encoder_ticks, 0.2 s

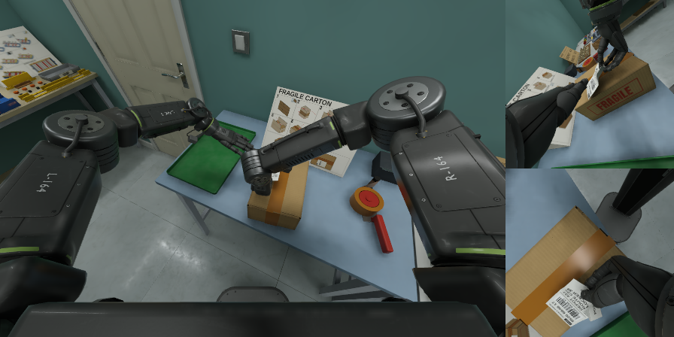R joints 98 12 -125 105 70 -67 -67, 485 -57 1007, 79 -25 -56, -56 5 -83, 0, tips 13 34 104, 17 43 105, 4 42 105, -10 39 102, -23 40 92. L joints 88 23 -114 56 -32 57 95, 590 83 1026, -3 -7 -100, 8 99 -7, 25, tips 47 -88 62, 23 -121 81, 3 -129 85, -15 -120 85, -34 -103 72. Torso joints 866. Base. Head 0 52. Camera 131 1 1529, 61 0 -79, 0 -100 0
3159,2182,626,3243,2846,1282,1284,0,13,34,104,17,43,105,4,42,105,-10,39,102,-23,40,92,3044,2307,745,2682,1682,2699,3126,25,47,-88,62,23,-121,81,3,-129,85,-15,-120,85,-34,-103,72,866,0,0,2048,2047,2640

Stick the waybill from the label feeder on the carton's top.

3109,2181,631,3236,2800,1271,1304,0,13,50,98,17,33,101,4,38,103,-10,38,102,-23,40,91,3035,2281,741,2757,1673,2615,3159,25,47,-87,62,23,-120,82,3,-128,86,-15,-122,81,-34,-103,72,868,0,0,2048,2049,2640
